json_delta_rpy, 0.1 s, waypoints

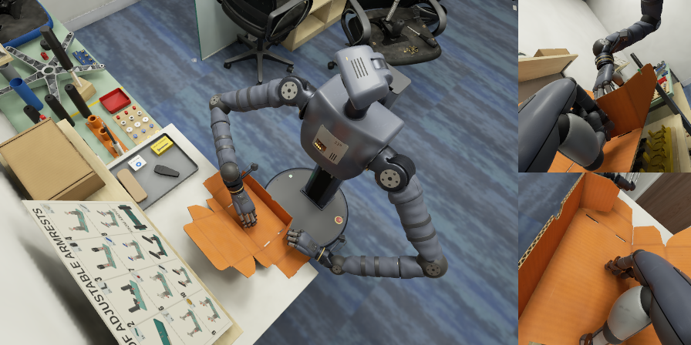R 415 -94 755, 2 2 -100, 18 98 3, 96, tips 16 -9 122, 21 105 125, 4 106 125, -13 107 122, -28 105 102. L 362 94 779, 18 -74 -64, -14 63 -77, 0, tips 21 -44 80, 17 -46 124, 6 -43 74, -10 -40 66, -22 -39 60. Base. Camera 763 205 2015, -36 -28 -89, -71 70 7

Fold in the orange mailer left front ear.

{"right": {"position": {"x": -1.4, "y": -3.2, "z": -7.2}, "rotation": {"roll": -1.3, "pitch": 0.8, "yaw": 0.2}, "thumb": {"thumb_x": -0.7, "thumb_y": 1.0, "thumb_z": 0.1}, "index": {"index_x": -0.1, "index_y": 0.8, "index_z": 0.2}, "middle": {"middle_x": -0.2, "middle_y": -3.8, "middle_z": 1.7}, "ring": {"ring_x": 0.1, "ring_y": -0.1, "ring_z": 0.0}, "little": {"little_x": -0.5, "little_y": 0.3, "little_z": -0.4}}, "left": {"position": {"x": 1.2, "y": -49.6, "z": 0.2}, "rotation": {"roll": -0.1, "pitch": 0.2, "yaw": -10.9}, "thumb": {"thumb_x": 0.2, "thumb_y": -0.6, "thumb_z": 0.0}, "index": {"index_x": -0.9, "index_y": -2.2, "index_z": 0.7}, "middle": {"middle_x": -0.9, "middle_y": 0.1, "middle_z": -0.5}, "ring": {"ring_x": 0.7, "ring_y": -0.2, "ring_z": 0.3}, "little": {"little_x": 0.4, "little_y": 0.1, "little_z": 0.3}}}
